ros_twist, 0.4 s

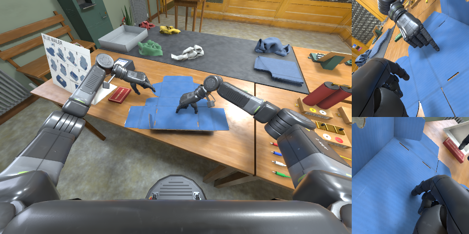R 495 -57 14, 0 2 -100, 2 100 2, 67, tips 16 -11 123, 15 99 125, 6 44 74, -10 40 66, -21 39 60. L 575 166 92, 13 -25 -96, 5 97 -24, 55, tips 15 1 124, 15 -95 125, 6 -44 75, -10 -40 67, -21 -39 60. Base. Head 0 53. Camera 86 0 548, 57 0 -82, 0 -100 0

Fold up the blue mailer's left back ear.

right_twist: {linear: {x: 0.000, y: 0.000, z: 0.000}, angular: {x: 0.00, y: 0.00, z: 0.00}}
right_gripper: {position: 0.052}
right_thumb: {thumb_x: 0.000, thumb_y: 0.000, thumb_z: 0.000}
right_index: {index_x: 0.000, index_y: 0.002, index_z: -0.002}
right_middle: {middle_x: 0.000, middle_y: 0.000, middle_z: 0.000}
right_ring: {ring_x: 0.000, ring_y: 0.000, ring_z: 0.000}
right_little: {little_x: 0.000, little_y: 0.000, little_z: 0.000}
left_twist: {linear: {x: 0.000, y: -0.001, z: -0.044}, angular: {x: 0.00, y: 0.00, z: 0.00}}
left_gripper: {position: 0.040}
left_thumb: {thumb_x: -0.001, thumb_y: -0.026, thumb_z: -0.022}
left_index: {index_x: 0.000, index_y: 0.029, index_z: -0.026}
left_middle: {middle_x: 0.000, middle_y: 0.000, middle_z: 0.000}
left_ring: {ring_x: 0.000, ring_y: 0.000, ring_z: 0.000}
left_little: {little_x: 0.000, little_y: 0.000, little_z: 0.000}
cmd_vel: {linear: {x: 0.000, y: 0.000}, angular: {z: 0.000}}
head: {pan: 0.00, tilt: 0.00}
